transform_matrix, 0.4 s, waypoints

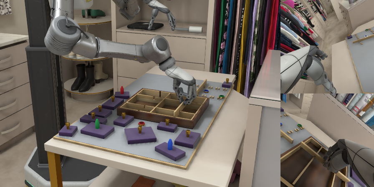R 533 -474 63, 0 2 -100, 95 -30 -1, 0, tips 18 44 133, 25 60 134, 5 58 132, -11 43 71. L 476 105 242, 0 0 -100, -100 0 0, 104, tips 9 10 133, 25 -112 135, 6 -113 135, -11 -113 131. Base. Camera 367 -1716 563, 0 94 -35, 100 0 0
right matrix: 0.304 0.953 -0.002 0.533 0.952 -0.304 0.022 -0.474 0.021 -0.009 -1.000 0.063; gripper: 0.000; thumb: 0.018 0.044 0.133; index: 0.025 0.060 0.134; middle: 0.005 0.058 0.132; ring: -0.011 0.043 0.071
left matrix: 0.000 -1.000 -0.003 0.476 -1.000 0.000 0.001 0.105 -0.001 0.003 -1.000 0.242; gripper: 0.104; thumb: 0.009 0.010 0.133; index: 0.025 -0.112 0.135; middle: 0.006 -0.113 0.135; ring: -0.011 -0.113 0.131
base: 0.000 0.000 0.000

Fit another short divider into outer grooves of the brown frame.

right matrix: 0.305 0.952 -0.002 0.533 0.952 -0.305 0.022 -0.473 0.021 -0.009 -1.000 0.052; thumb: 0.023 0.070 0.120; index: 0.023 0.047 0.128; middle: 0.005 0.047 0.125
left matrix: 0.000 -1.000 -0.002 0.476 -1.000 0.000 0.001 0.105 -0.001 0.002 -1.000 0.242
